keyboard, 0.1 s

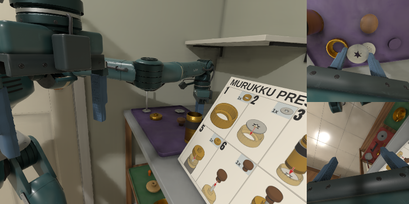R -116 100 213, 0 100 0, 53 0 85, 110. L 208 264 717, 0 100 0, 8 0 100, 53. Camera 330, 1 28 96, 100 -3 0

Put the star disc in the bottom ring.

L> d3 f1 s17 q2 x15
